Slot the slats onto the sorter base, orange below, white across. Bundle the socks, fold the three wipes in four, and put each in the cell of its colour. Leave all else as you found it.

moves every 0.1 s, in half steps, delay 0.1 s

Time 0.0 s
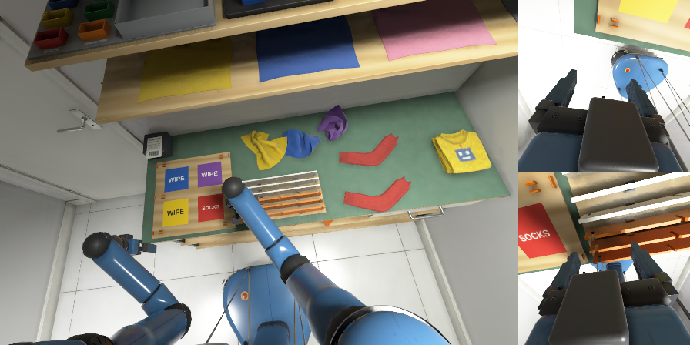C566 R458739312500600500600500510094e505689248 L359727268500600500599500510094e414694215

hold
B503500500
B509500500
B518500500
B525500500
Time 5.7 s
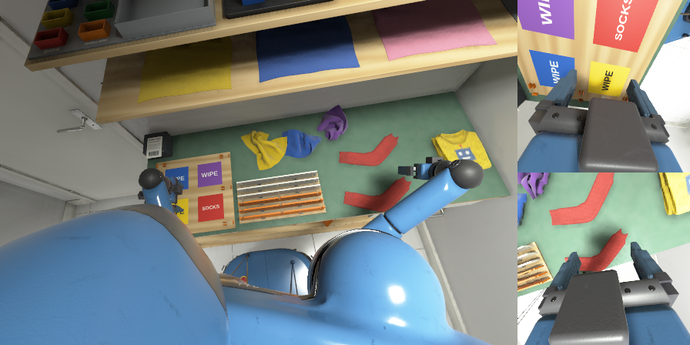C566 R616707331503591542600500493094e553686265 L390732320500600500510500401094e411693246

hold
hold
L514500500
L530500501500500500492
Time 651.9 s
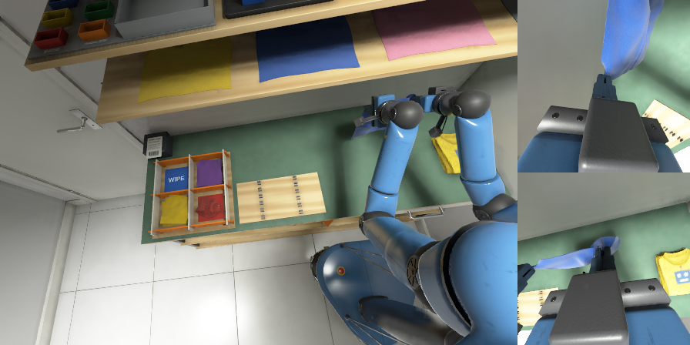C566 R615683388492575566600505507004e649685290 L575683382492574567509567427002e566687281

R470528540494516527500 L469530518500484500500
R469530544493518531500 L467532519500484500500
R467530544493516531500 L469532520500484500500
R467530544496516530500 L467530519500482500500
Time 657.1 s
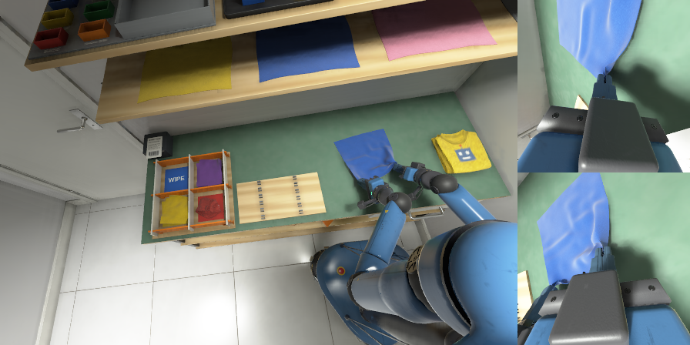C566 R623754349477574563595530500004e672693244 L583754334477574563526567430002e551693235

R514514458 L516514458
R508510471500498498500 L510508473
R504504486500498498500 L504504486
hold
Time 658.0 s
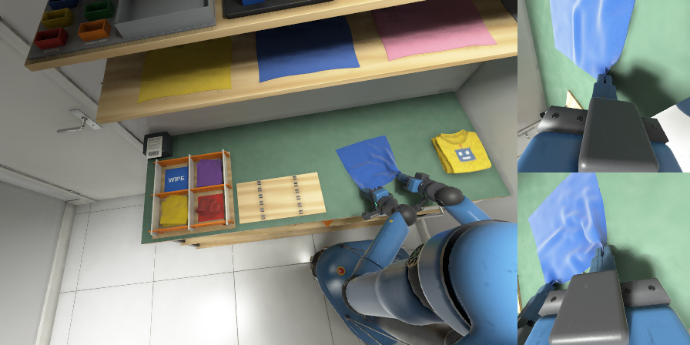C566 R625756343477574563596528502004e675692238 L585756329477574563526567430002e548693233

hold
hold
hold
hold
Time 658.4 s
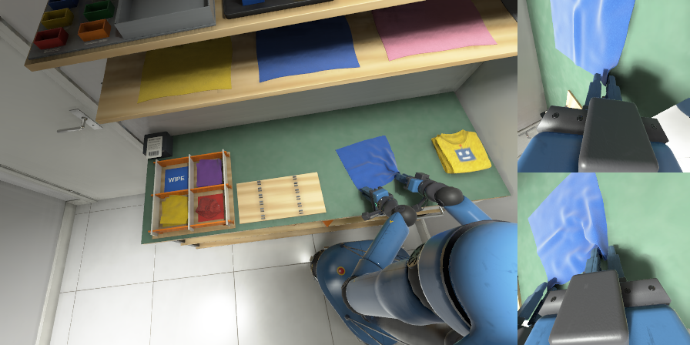C566 R625756343477574563596528502021e675692238 L585756329477574563526567431014e548693233

hold
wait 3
R505488491498498498500 L503488490498500500503
R509476483499494494503 L505476483496500499509
R509466479498488490500 L505468479494500499500
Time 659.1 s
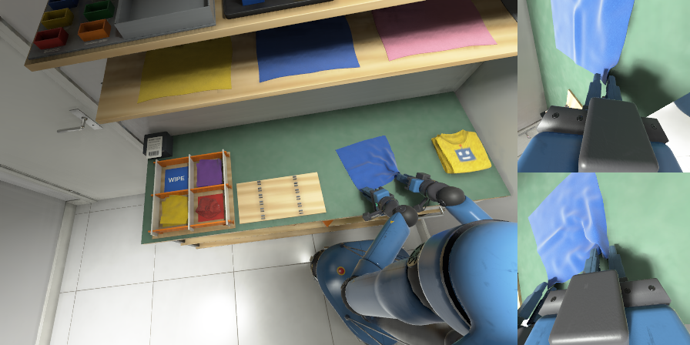C566 R626753342477575562596526504021e676692236 L586753327477575562526566430014e547692232

R511462481496482485505 L503464478492500497511
R507470493496476483500 L500470488490500497500
R502482502497474481500 L496480501488498496503
R499486510495472481500 L493484509488498496500
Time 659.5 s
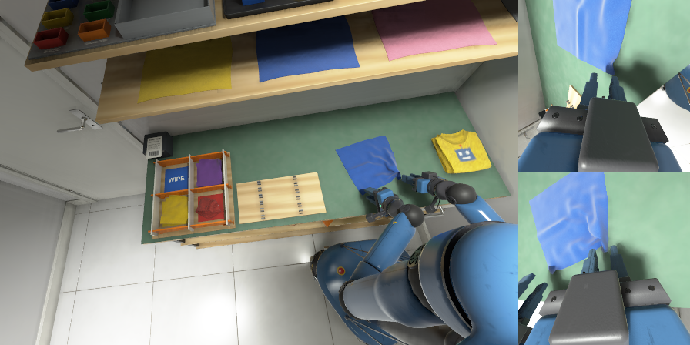C566 R627747340477580555597512522026e676692235 L585746324479580556528559425028e546692231

R498486514495470481505 L492486511488500496500
R498484516495470481500 L492486511488500496500
R498486514495472479500 L492486511488500496505
R500486512495472479500 L492486511488500496500
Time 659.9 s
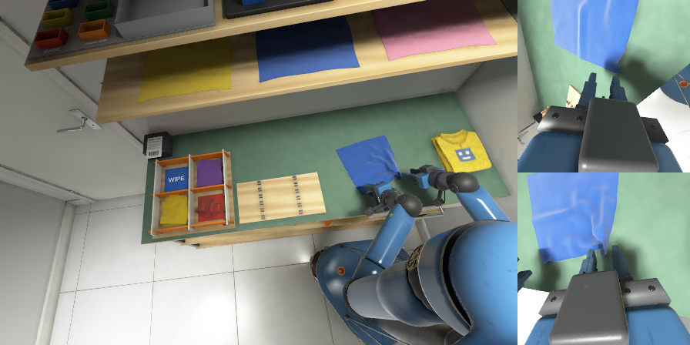C566 R627744343478585548591501541031e672693241 L584744327481585549529552420033e549693232

R500486514495470481504 L492484511489500494500
R500486516495470481500 L492486511488500496500
R500488516495472479503 L492488513488500496505
R500488516495472479500 L492488515488500496500
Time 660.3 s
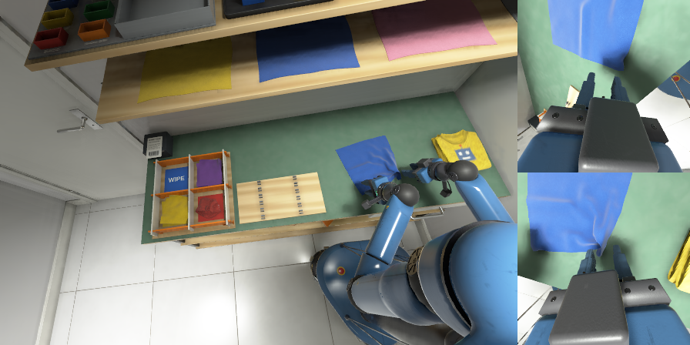C566 R627741346481590540579490561038e669694249 L582741329485590541531544416038e553693235

R500488516495472481500 L494488513488500496500
R500490516495472481500 L494490513488500496500
R500492516495470481504 L494492515488500496504
R499492518494468483500 L493492517488500496500
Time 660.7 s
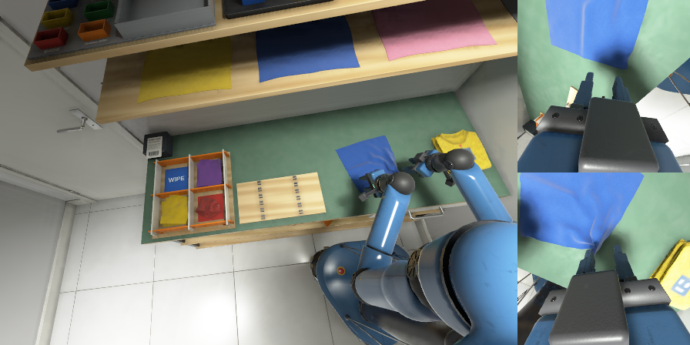C566 R627738350487594532558481579042e665694257 L580738333488594532532534412042e557694240

R499490520494468487500 L493492519488500496500
R499492520491468491500 L493494521488502496500
R499494520489468490503 L494494523488502496503
R499498522489468490500 L494494523486502496500
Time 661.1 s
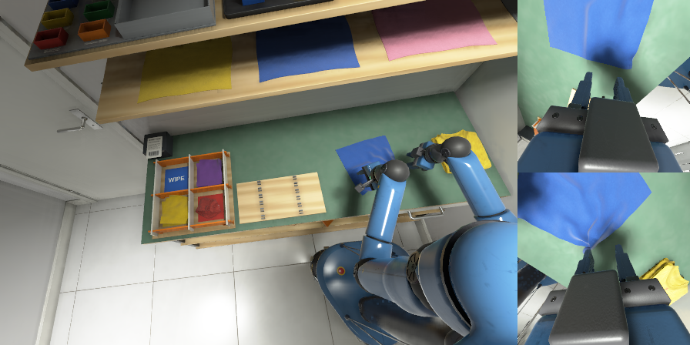C566 R627737354488597523538483591045e662693266 L579737337491596525532526409045e560694248

R499498522491466491500 L494496523486502496500
R499498522491466491500 L494498525488502496500
R499498522491468491504 L496500526488502496504
R501498522491468491500 L496500526488502496500
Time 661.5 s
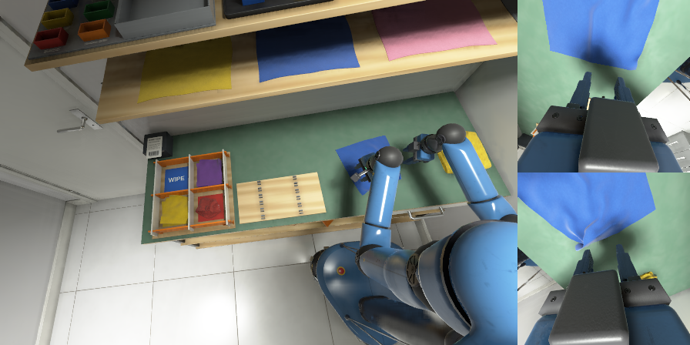C566 R626737360491599513509488599049e659691277 L578737344495599514531515406049e562693258

R500500524491468491500 L494498525488502496500
R500500524491468491500 L494498523488502496500
R501498522491468491503 L496500524488502496503
R501498520491470491500 L496500524488500496500
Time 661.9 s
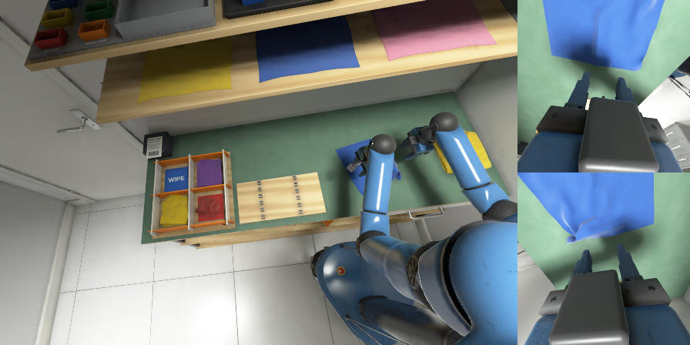C566 R626737364495600505486495599052e655688286 L577737348498600506530507405052e563692267

R501498518493474493500 L497498520490500497500
R500498514495482493500 L496498514492502497500
R501498508497488495500 L497498510
L499498504498500500500
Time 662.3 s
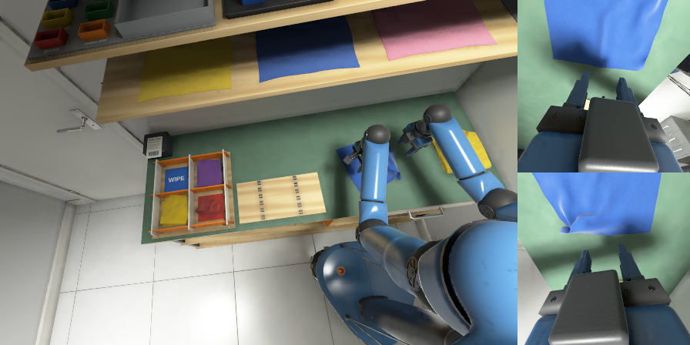C566 R627737367500600500471500596052e653685292 L576737352500600500530500404052e563690274

R500498500500498500500
R500500500
hold
R500504500 L500504500
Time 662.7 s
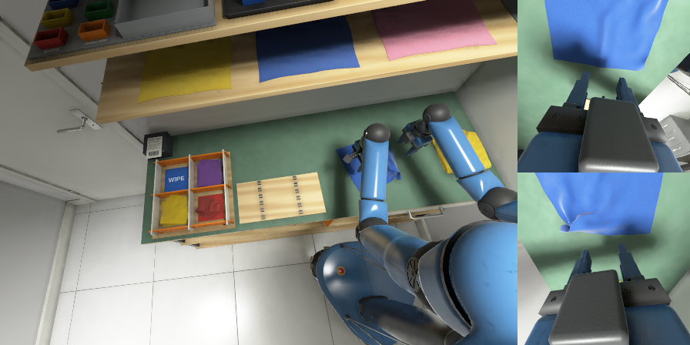C566 R627737368500600500470500595052e653685293 L576737352500600500530500405052e564690274

R496528499500502500500 L500530502500502500500
R492554497500504500500 L497556504500504500500
R490566497500504500500 L497566506
R490566497502504500500 L497566506502504500500
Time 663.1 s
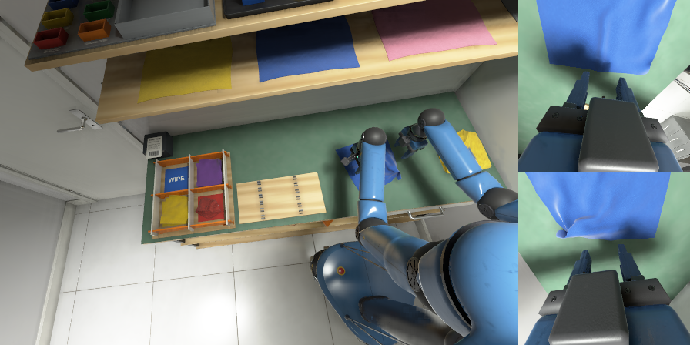C566 R625749367500600499473501596052e653685292 L576749353500600499528500404052e563690274

R490566497502504500500 L497566506502504500500
R491562495500504500500 L497560506500504500500
R492536497 L497536504
hold
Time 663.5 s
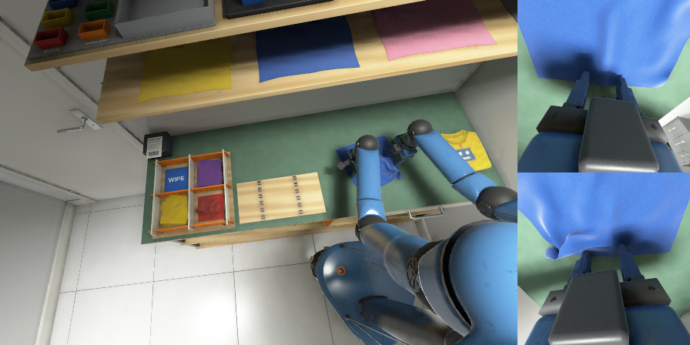C566 R623759366500600499475501597052e651684294 L575759354500600499525499403052e564689276

hold
hold
hold
hold
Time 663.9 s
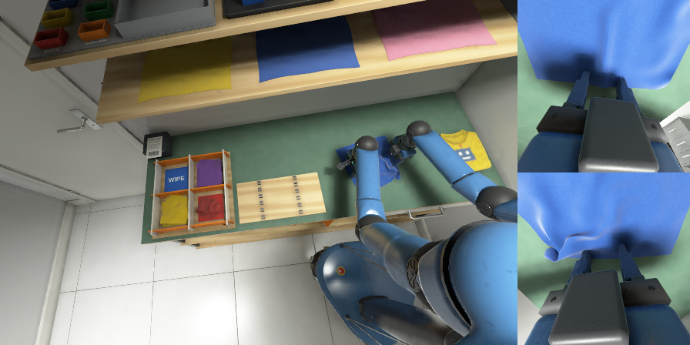C566 R623759366500600500475500597052e651684294 L575759354500600500525500403052e564689276

R502502500 L500502500
R500506500 L500504500
R500508500 L500506500
R500508500 L500506500
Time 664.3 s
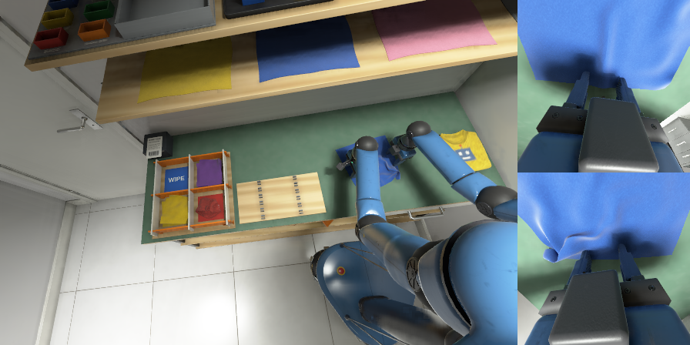C566 R623760367500600500475500597052e651684294 L575760354500600500525500403052e564689276

R500510498 L500506500
R500512498 L500506500
R500512500500500500496 L500508500500500500496
R500510498
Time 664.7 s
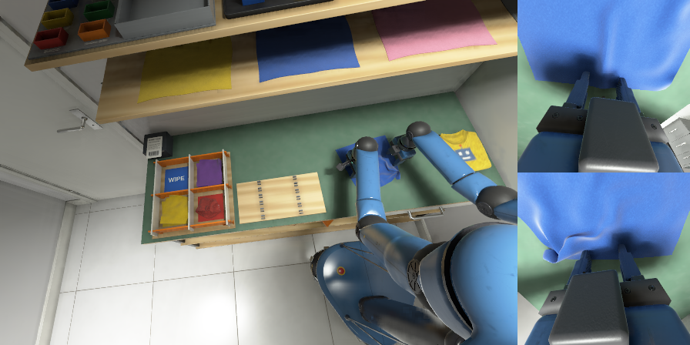C566 R623760366500600500475500597052e651684294 L575760354500600500525500403052e564689276

hold
hold
R500508500
hold
R500510500500500500495 L500506500500500500495
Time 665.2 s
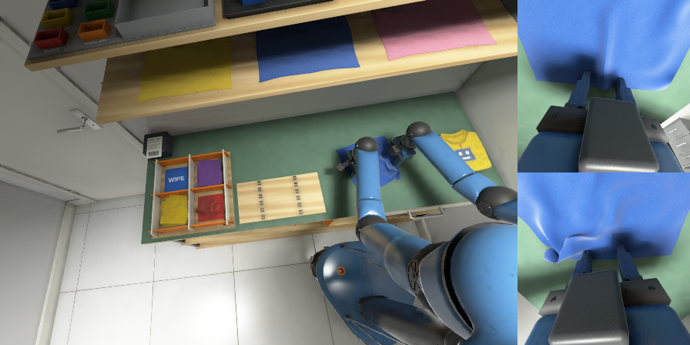C566 R623760366500600500475500597048e651684294 L575760354500600500525500403049e564689276

hold
R500508500
hold
R500508500500500500496 L500508500500500500496
hold
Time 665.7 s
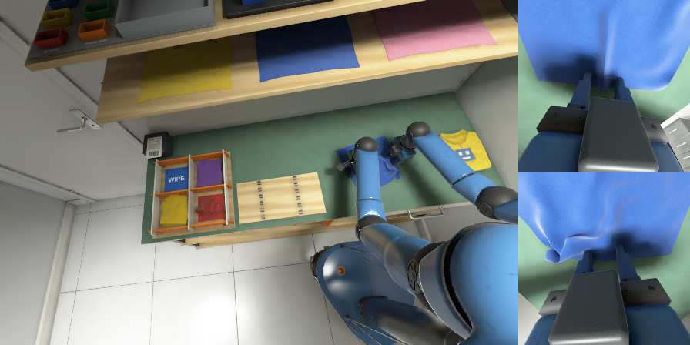C566 R623760366500600500475500597041e651684294 L575760354500600500525500403041e564689276

R500510500
hold
R500510500500500500495 L500506502500500500495
R500508500
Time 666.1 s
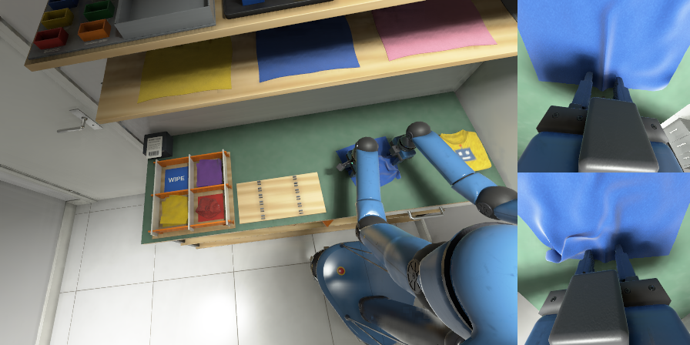C566 R623760366500600500474500597036e651684294 L575760354500600500525500403036e564689276

L500508502
hold
R500510500500500502495 L500508502500500500495
L500506502
hold
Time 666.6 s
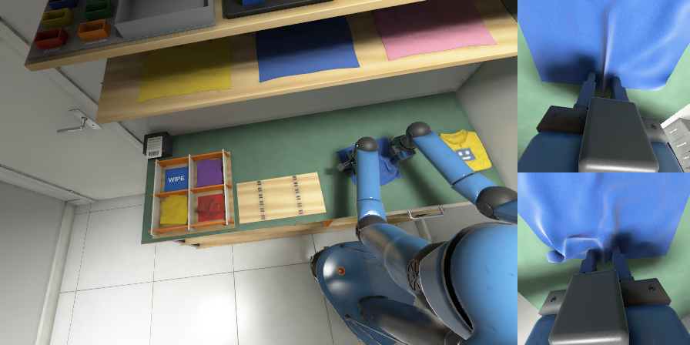C566 R623760366499600500474500597032e651684294 L575760354500600500525500403032e564689276

L498508500
R502508500500500500495 L498508500500500500496
hold
hold
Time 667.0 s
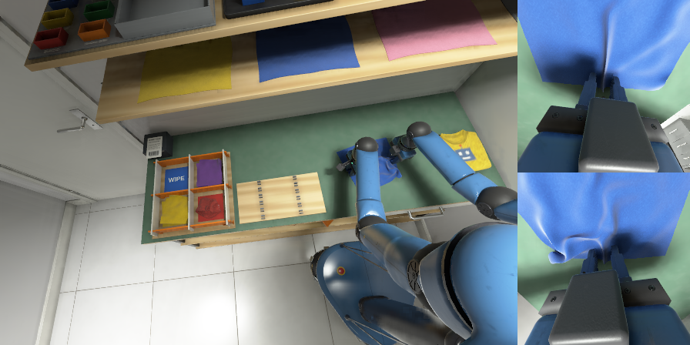C566 R623760366499600500474500597028e651684294 L575760354500600500525500403028e564689276

R500510500
R500510500500500498496 L500506502500500500495
hold
L500508502
hold
R502508500498502502495 L500508502500500500496
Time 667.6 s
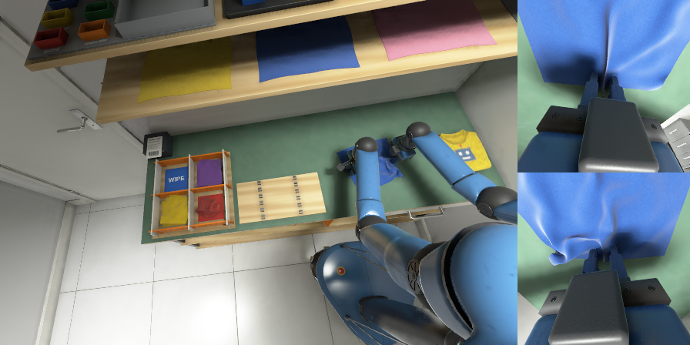C566 R623760366500600501474500597025e651684294 L575760354500600500525500403024e564689276

hold
R500510502500500500500
L498506500
R502510500500500500496 L498506500498500500495
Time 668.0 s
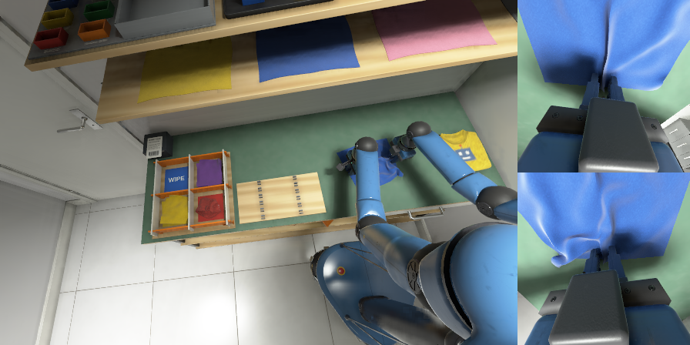C566 R623760366500600500475500597020e651684294 L575760354500600500525500403020e563689276

R502508500 L500508502
L500508502
R502510500
R502510500500500500492 L500508500500500500492
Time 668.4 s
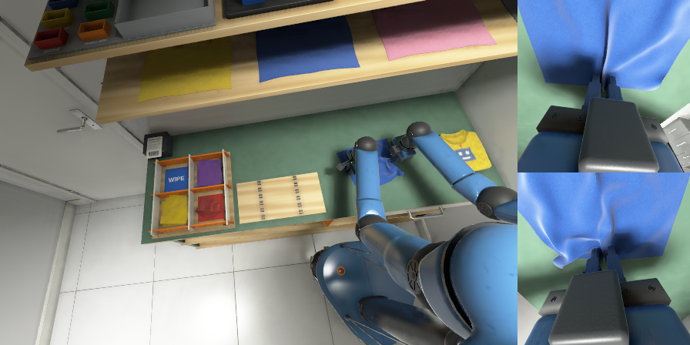C566 R623760366499600500475500597017e651684294 L575760354500600500525500403016e564689276

R502510500500500500492 L500508500500500500492
hold
L500508500
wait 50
R500506500 L500504500
R500504500 L500502500
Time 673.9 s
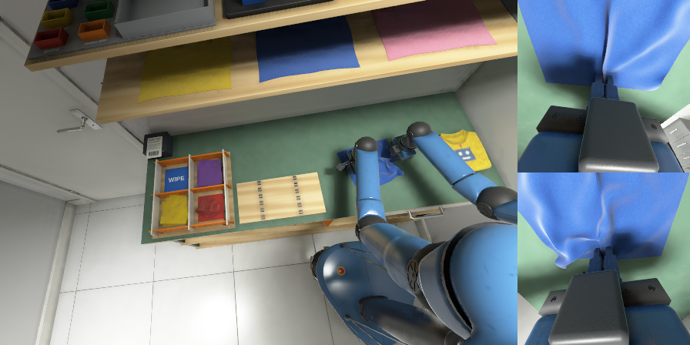C566 R623760366499600500475499597008e651684294 L575760354500600500525500403006e564689276

R502502500498500500495 L500500500500500500495
hold
hold
hold
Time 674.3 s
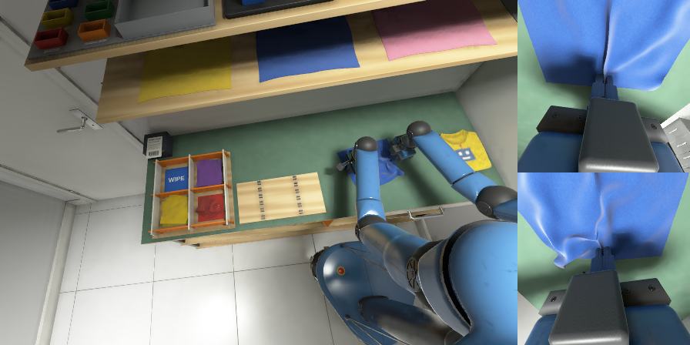C566 R623760367499600500475500597003e651684294 L575760354500600500525500403003e563689276

hold
hold
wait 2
R500490500 L498488500500498500500
R500476502500498498500 L498474500
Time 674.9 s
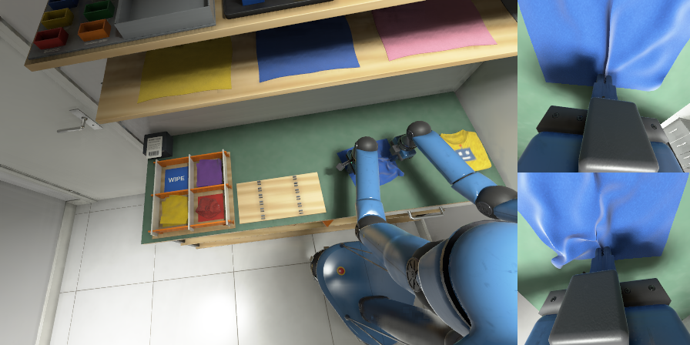C566 R623759366500600499475500597003e652684294 L575759354500600500525500403003e563689276

R497458506500496500500 L498458498500496500500
R497444506500496500500 L496444497
R494432511500494500500 L492432497500496500500
R489426517502492500500 L490424497500492502500
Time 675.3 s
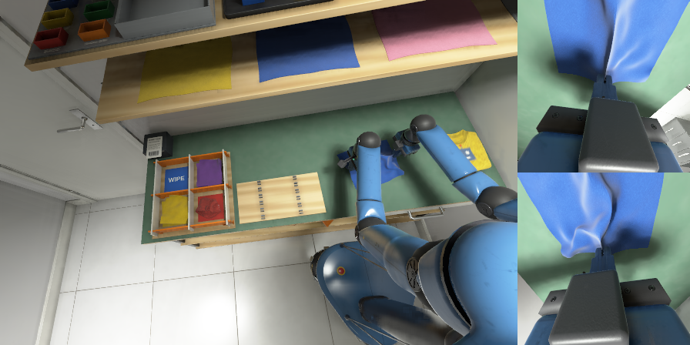C566 R622745369500600500471500596003e651684294 L574745353500600501529501404003e563690274

R480426527506484503500 L488426496504484503500
R473432534508476503500 L486434498508476503500
R465438541510472503500 L484440500509472505500
R461446547511472506500 L479444503511470506500
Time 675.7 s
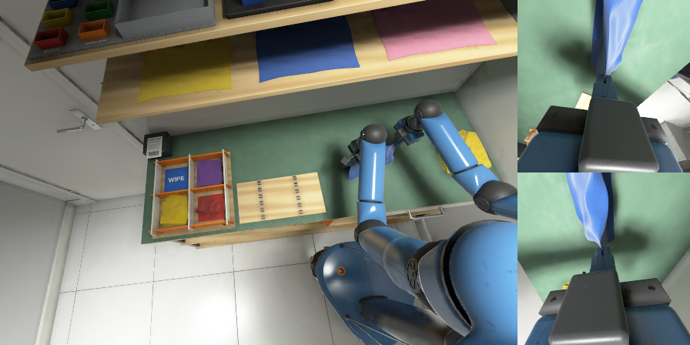C566 R616731377496600506454493589003e649681299 L571730353496600507546508411003e563690272

R454462552511470506500 L477462507509470505500
R448478553509470505500 L476482511507470507500
R443492556507472507500 L475496516507470507500
R441502556507472507500 L473504516507472505500
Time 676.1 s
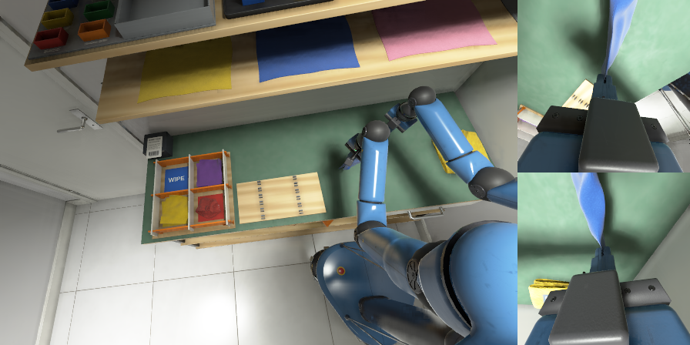C566 R606727387491599510438486577003e643673308 L566726355490599511562514423003e562690273

R444506550507474507500 L476506515507474505500
R451504543507478505500 L480506513507478505500
R465502533507482505500 L484504510505484505500
R477502521506488503500 L489500506504488503500
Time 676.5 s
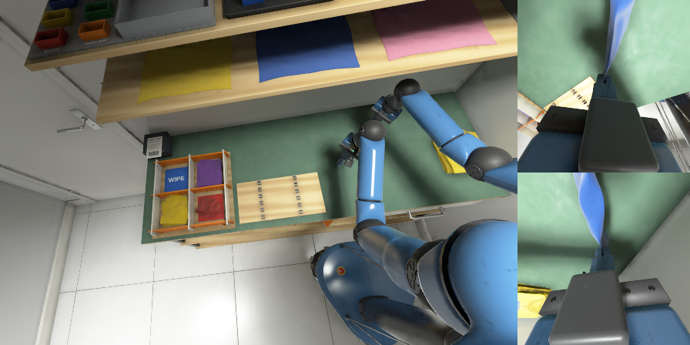C566 R595728397485598513426480564003e637662317 L561728358485598513574520435003e562690273

R488502510
L498500500
hold
hold
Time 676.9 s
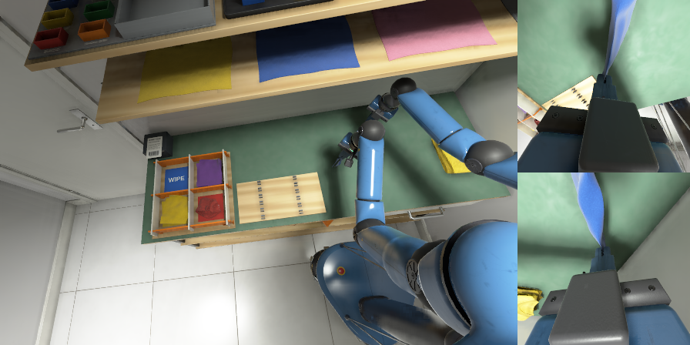C566 R593728398484598514425479563003e636660319 L560728359484598514575521437003e562690274

hold
hold
hold
hold
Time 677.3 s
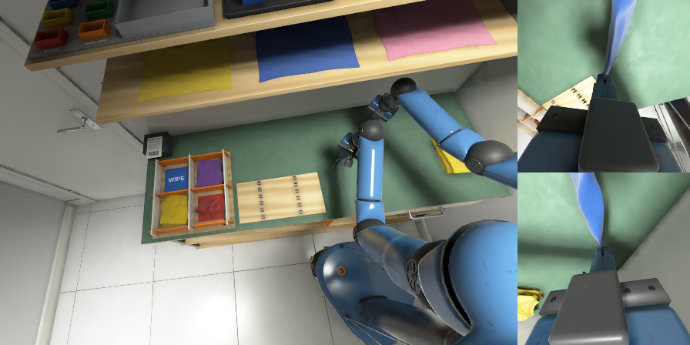C566 R593728398484598514425479563003e636660319 L560728359484598513575521437003e562690274

hold
hold
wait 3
R505508497502498502500 L505508497502500502500
R511518492503498507500 L511518492505500507500
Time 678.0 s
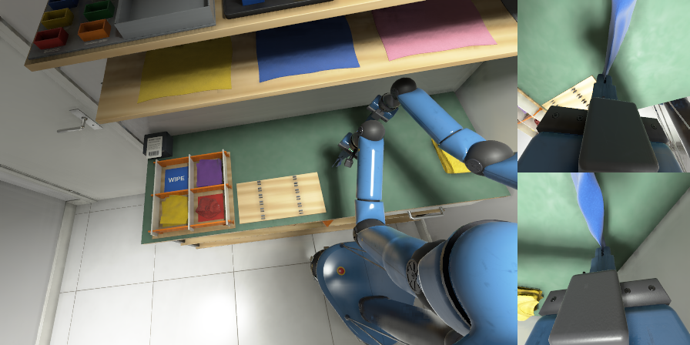C566 R593728398484598514425479563003e637661318 L560728359484598514575521437003e562690273

R519530485506500511500 L519528485509500509500
R526534478512500514500 L526532478510498512500
R537534467516500517500 L537532469514498516500
R544532464517500519500 L544532462517500521500
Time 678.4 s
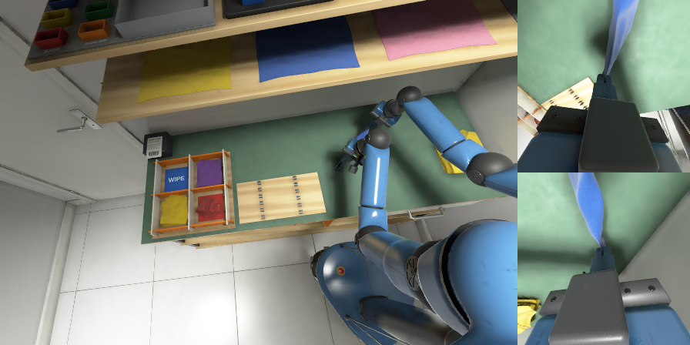C566 R598735394476595520427469560003e645674307 L565735355476595520573531440003e563692265

R544534462517500521500 L544536460517502521500
R544538462515500519500 L544538462515500519500
R542542464513500518500 L542542466514500516500
R540544466514500516500 L542544466514500514500
